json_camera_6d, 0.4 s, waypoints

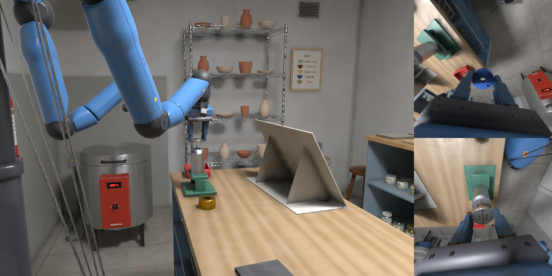R -39 -2 1207, -8 92 39, -93 7 -36, 46. L -246 -30 1298, 22 91 34, -83 -1 56, 46. Base. Camera 414, -1 -99 -17
{"right": {"position": [-0.039, -0.002, 1.207], "rotation": [0.352, 0.394, -0.849, -0.932, 0.065, -0.356], "gripper": 0.046}, "left": {"position": [-0.246, -0.030, 1.298], "rotation": [-0.509, 0.407, -0.759, -0.832, -0.006, 0.555], "gripper": 0.046}, "base": [0.000, 0.000, 0.000]}

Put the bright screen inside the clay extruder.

{"right": {"position": [-0.038, 0.001, 1.207], "rotation": [0.359, 0.393, -0.847, -0.929, 0.066, -0.363], "gripper": 0.036}, "left": {"position": [-0.246, -0.030, 1.298], "rotation": [-0.509, 0.407, -0.759, -0.832, -0.006, 0.555], "gripper": 0.036}, "base": [0.000, 0.000, 0.000]}
